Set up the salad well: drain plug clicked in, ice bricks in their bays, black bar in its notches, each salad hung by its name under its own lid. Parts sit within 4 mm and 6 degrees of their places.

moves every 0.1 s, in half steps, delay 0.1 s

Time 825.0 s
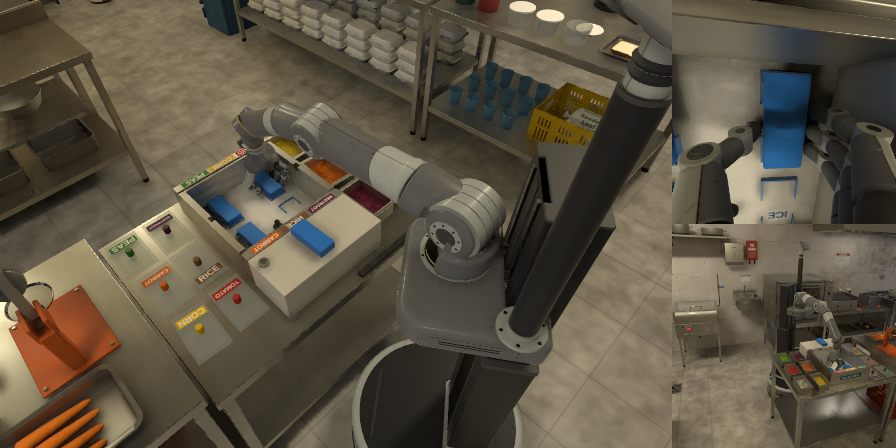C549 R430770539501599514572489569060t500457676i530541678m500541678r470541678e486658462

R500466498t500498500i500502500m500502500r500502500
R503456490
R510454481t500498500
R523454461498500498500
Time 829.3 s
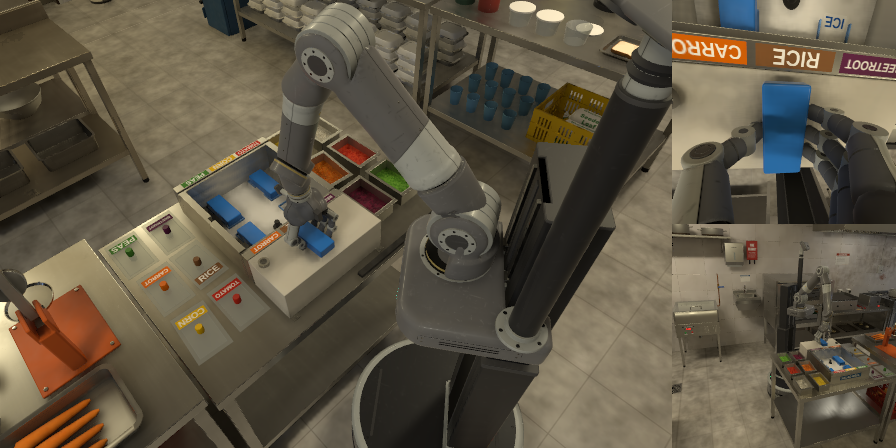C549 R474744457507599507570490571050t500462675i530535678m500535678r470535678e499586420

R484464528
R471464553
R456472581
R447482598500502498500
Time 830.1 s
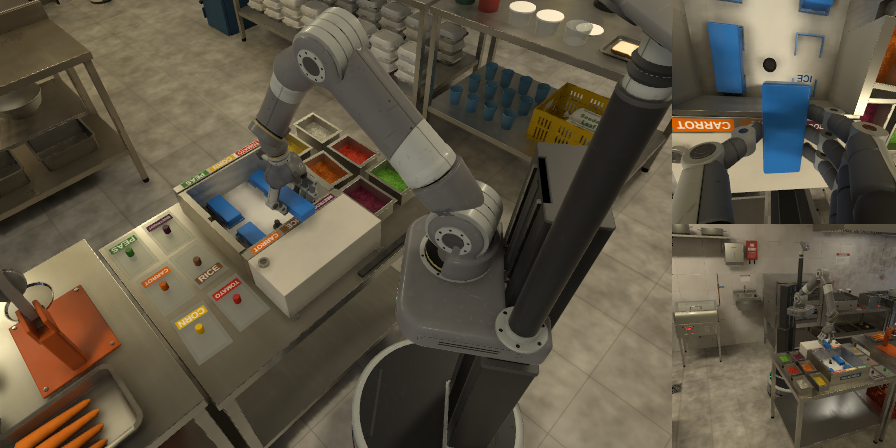C549 R459735486508599507571489570050t500462675i530535678m500535678r470535678e496593431

R474564592
R489582573502502502500
R505586543
R516578520
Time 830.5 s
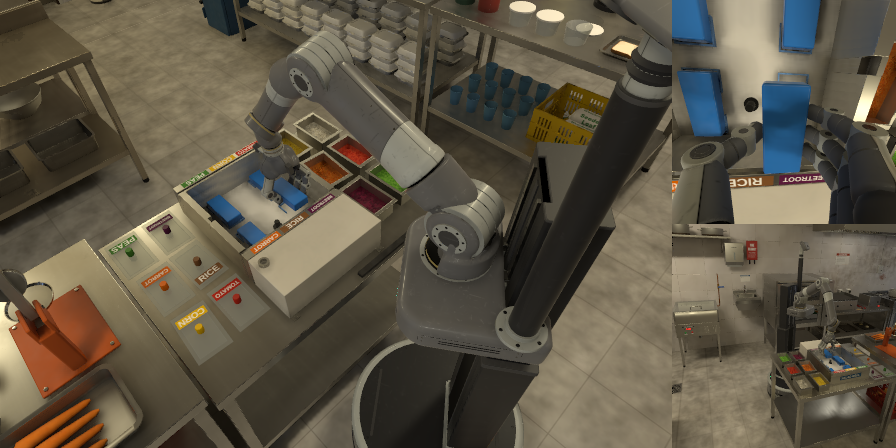C549 R453751507509599506572490569050t500462675i530535678m500535678r470535678e490614448

R518556504
R514534498
R508518497
R504508497
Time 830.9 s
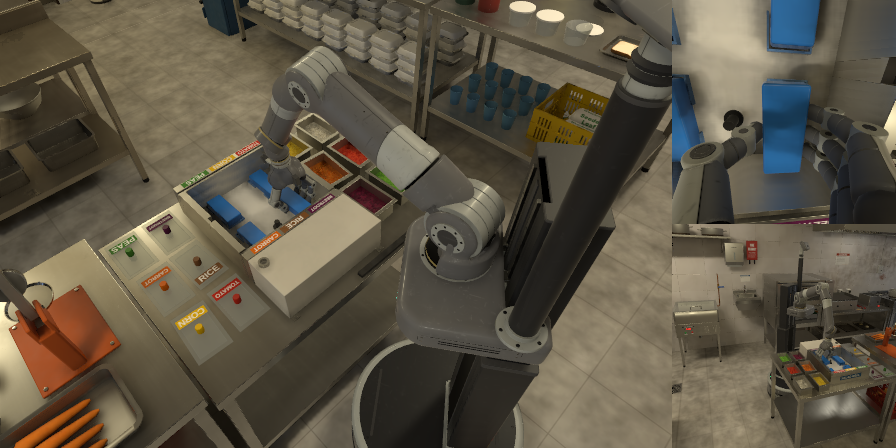C549 R456762509508599507572490569050t500462675i530535678m500535678r470535678e489619451

R502502498
hold
hold
hold
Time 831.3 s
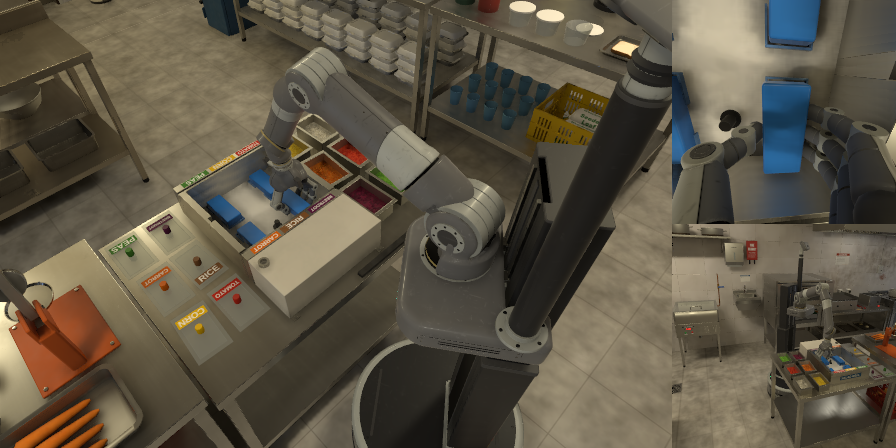C549 R457763508508599507572490569050t500462675i530535678m500535678r470535678e489620451

hold
R504506502
R508512503
R508516503
R504516502
R502518500
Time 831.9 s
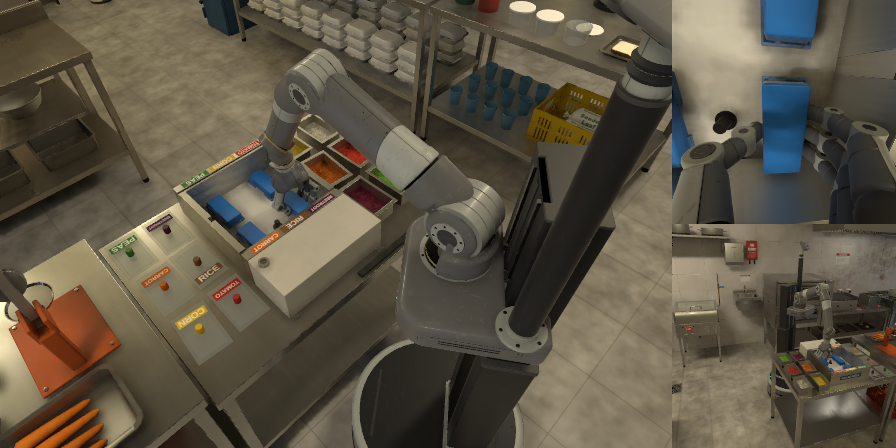C549 R458766509508599507572490569050t500462675i530535678m500535678r470535678e489621452

R500518500t500513497i500493498m500493498r500493498
R500514500t500504500i500498500m500498500r500497500
R500508500t500499500i500501500m500501500r500501500
Rt500498500i500502500m500502500r500502500
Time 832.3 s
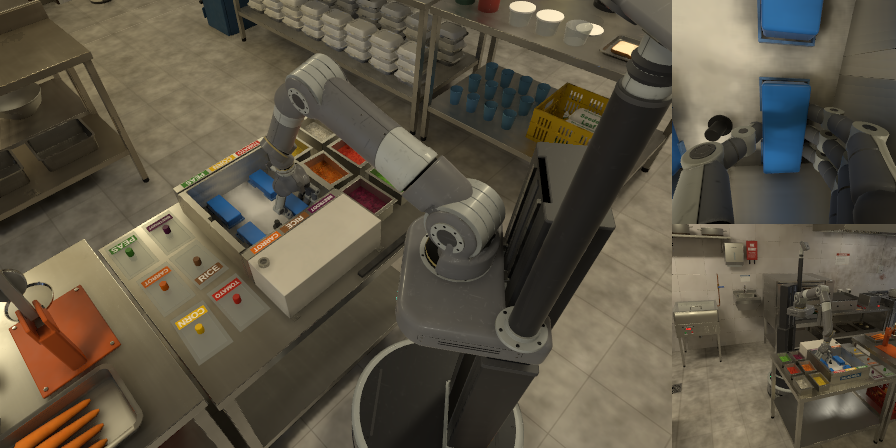C549 R458770509508599507572490569051t500461676i530536678m500536678r470536678e488624453

R500502498t500497500i500503500m500503500r500503500
Rt500496500i500504500m500504500r500504500
Rt500496500
Rt500496500
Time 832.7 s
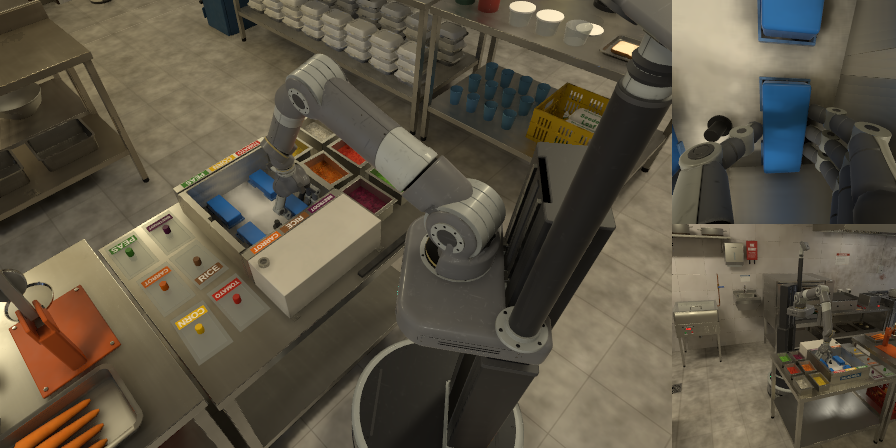C549 R458770509507599507572490569057t500459676i530539678m500539678r470539678e488624453

Rt500496500
R500498500t500496500
R500484500
R500464500t500503501i500496500m500496500r500495500
R499444496500498500500t500511501i500488500m500488500r500488500
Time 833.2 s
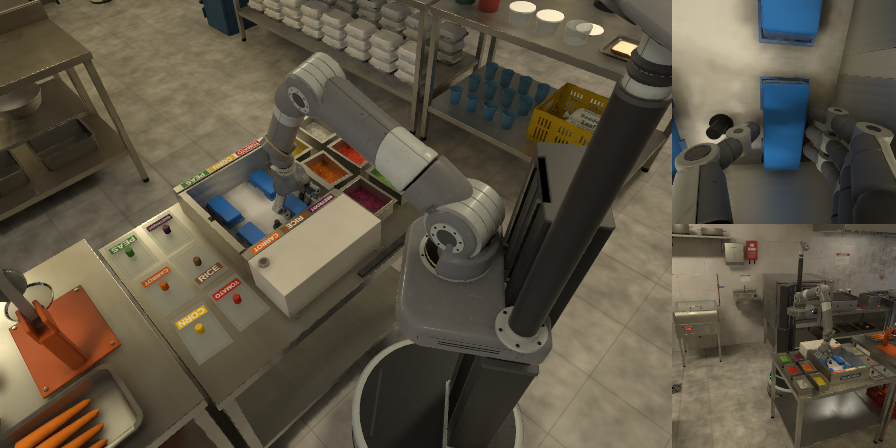C549 R458766509507599507572490569062t500455676i530540678m500540678r470540678e489621452

R501432490500494500500t500512500i500488500m500488500r500488500
R521418478498482500500t500512500i500490500m500490500r500494500
R546408470498468500500t500506500r500495500e563404482
R577414467498458502500t500505500e582402486
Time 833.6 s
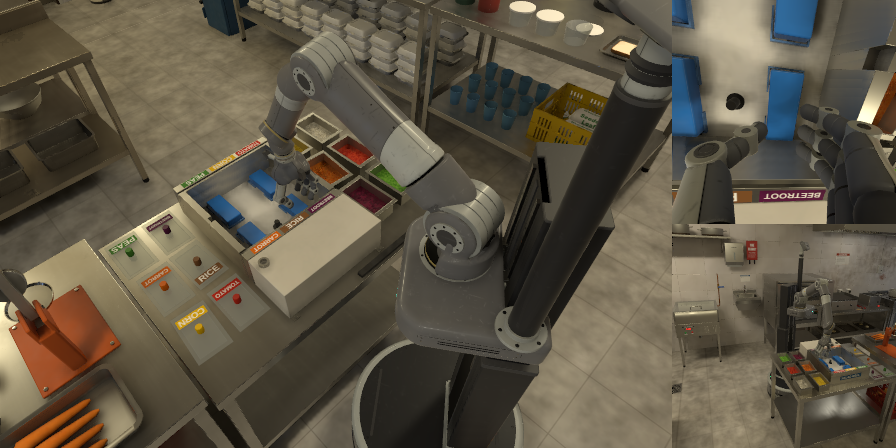C549 R461751506506600508565490576039t500467676i530528678m500528678r470529678e493611448

R599432466496450501500i500498500
R611454464494444501500t500507498i500496499m500496499r500495499
R617468464494440499500t500503500i500499500m500499500r500498500
R621482467494436499500t500501500r500501500
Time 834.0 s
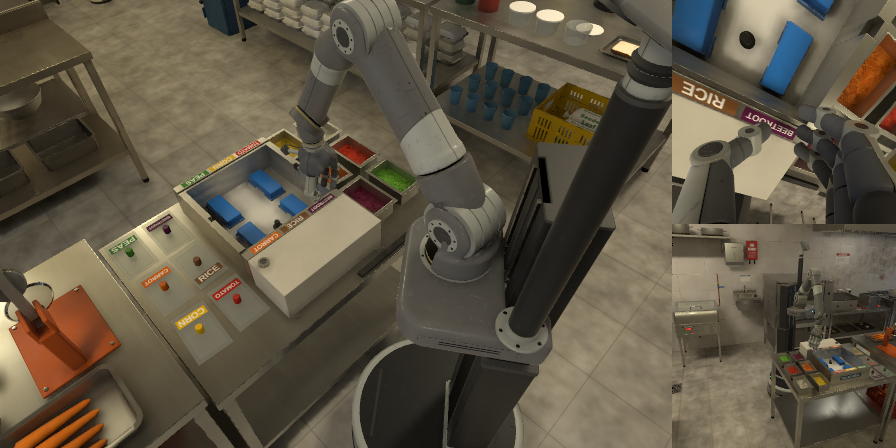C549 R483738498501600507530493595031t500472675i530525678m500526678r470525678e512591445

R623492467494434499500r500502500
R623504467494436499500i500501500
R621514467494438497500
R617526466494440497500
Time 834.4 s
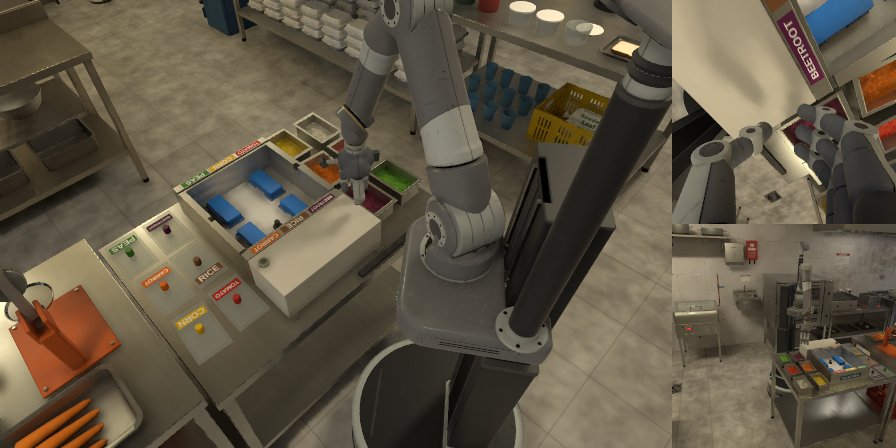C549 R510737490499600504481495598031t500472676i530526678m500526678r470527678e533582446

R613538466494442497500
R603556465496448498500
R589572463496456498500
R563578468498466498500
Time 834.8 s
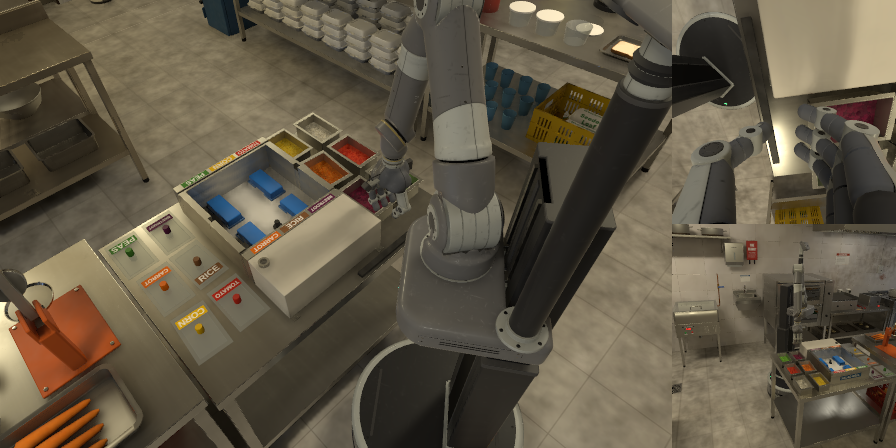C549 R536750481499600501439499579031t500472676i530526678m500526678r470527678e549586456

R535578474498478498500
R512560481500490498500
R501538490
R499520496
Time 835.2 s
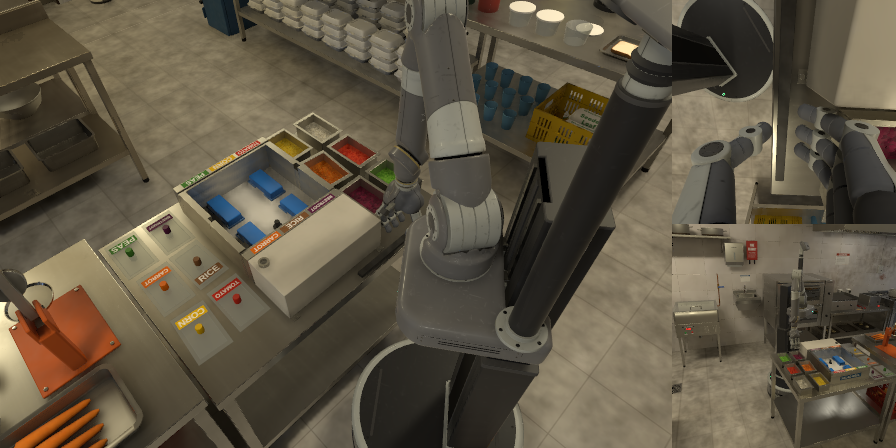C549 R540762477500600500431500572031t500472676i530526678m500526678r470527678e545594465

R498510498
R498504500
hold
hold
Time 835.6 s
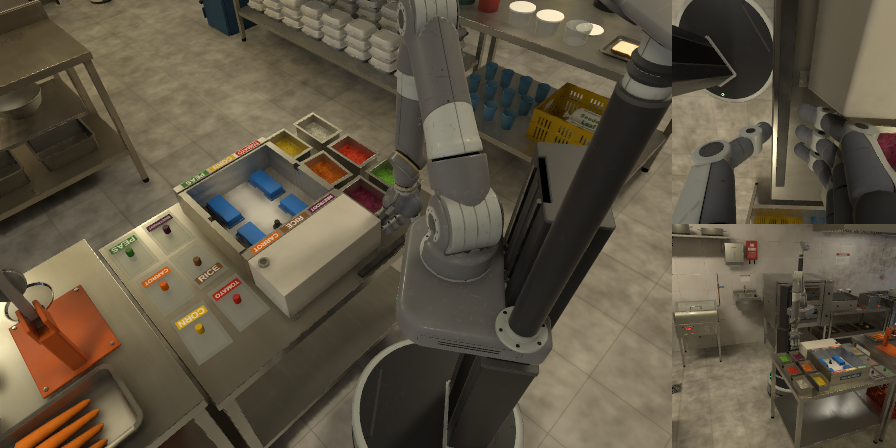C549 R540765477500600500431500572031t500472676i530526678m500526678r470527678e542597467

R500522500
R500542502
R500546502
R500538500t500504500i500496500m500496500r500496500
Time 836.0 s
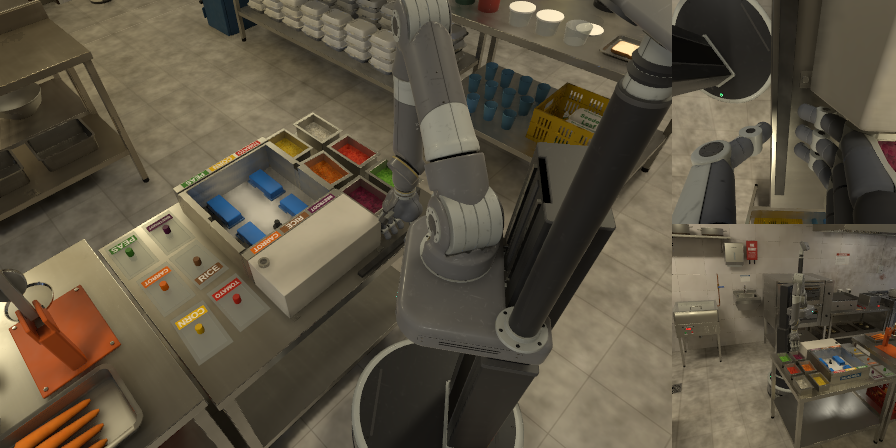C549 R540772477500600500431500573031t500472676i530526678m500526678r470527678e539604471

R500522500500500500500t500505500i500495500m500495500r500495500
hold
Rt500505500i500496500m500496500r500496500
Rt500505500i500496500m500496500r500496500
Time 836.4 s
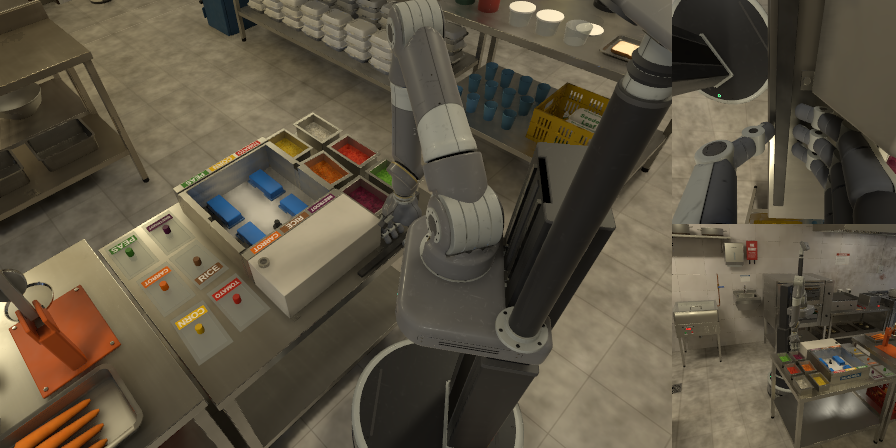C549 R540774478500600500431500572023t500476676i530522678m500522678r470523678e538606473

Rt500505500i500496500m500496500r500496500
Rt500505500i500496500m500496500r500496500
Rt500500499i500496500m500501500r500496500
Rt500503499i500499500m500499500r500499500
Rt500507497i500498499m500497499r500498499
Rt500512495i500496498m500495498r500496498
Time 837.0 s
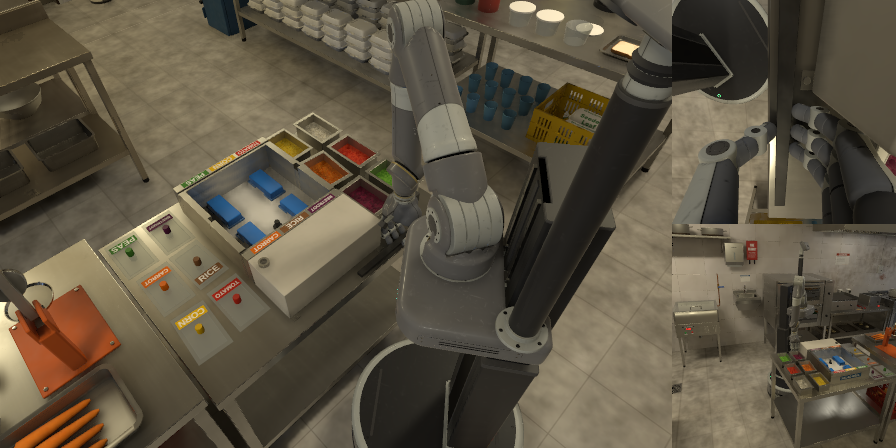C549 R540774478500600500431500572018t500478676i530518678m500519678r470519678e538606473

Rt500513495m500495498
R500500498
R500484498i500496499r500496499
R502462496
R505438495
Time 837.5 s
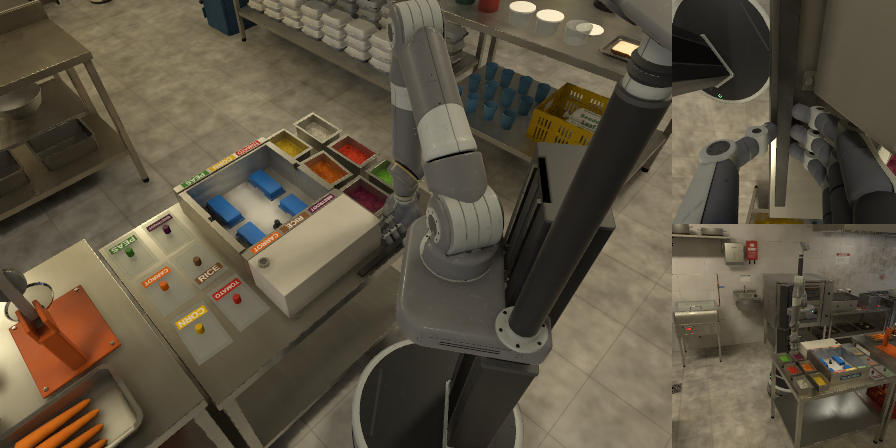C549 R540773477500600500431500573015t500480675i530518677m500518677r470519677e538605472

R507422495
R508418501
R507420511
R487412523e562440437
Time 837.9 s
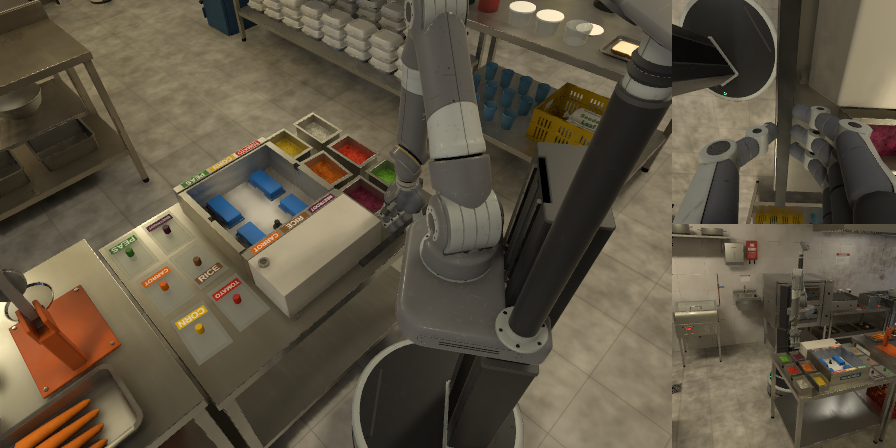C549 R541757477500600501431500573015t500480675i530519678m500519677r470519678e547591461

R460406531e545446433
R429418539
R400440542
R384462544
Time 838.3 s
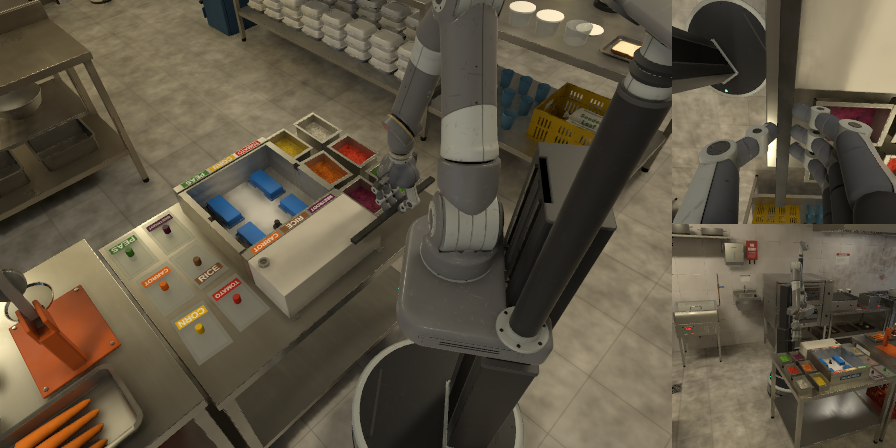C549 R534738483500600501431500573015t500480675i530519678m500519677r470519678e554579447

R378476543
R376488537
R375496535
R375502535e445538535
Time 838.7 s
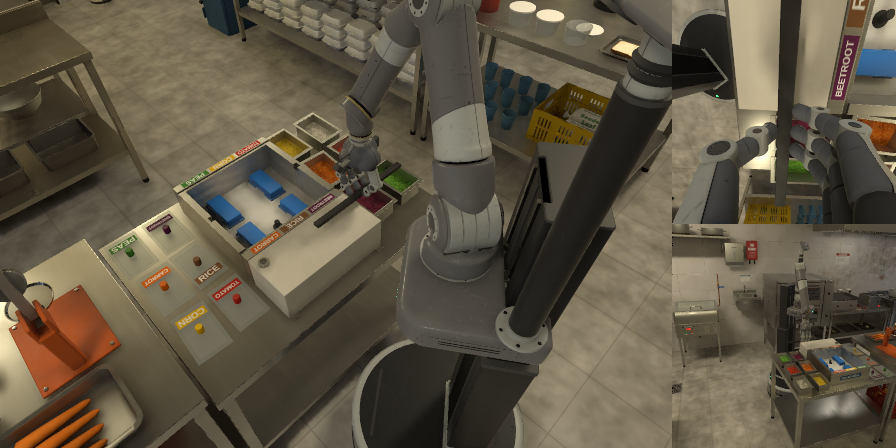C549 R507732492501600500431501573015t500480675i530519678m500519677r470519678e543582449

R375506535
R377510535t500510497i500494498r500494498
R377514533
R377516531
